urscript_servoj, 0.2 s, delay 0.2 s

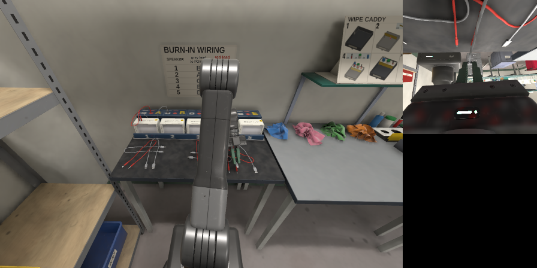R joints 5 45 86 -12 93 -12, 419 -139 69, -68 -15 -71, 21 -98 1, 11. Torso joints 368. Base. Head 3 38. Camera -82 4 623, 79 4 -62, 5 -100 0
servoj([0.0789, 0.7783, 1.4956, -0.2094, 1.6205, -0.2079])
rq_move(230)
set_torso([0.368])
set_base([0.000, 0.000, 0.0000])
set_head([0.0521, 0.6623])

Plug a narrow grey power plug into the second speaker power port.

servoj([-0.0880, 0.5781, 1.5691, -0.0562, 1.5891, -0.0690])
rq_move(254)
set_base([0.000, 0.000, 0.0002])
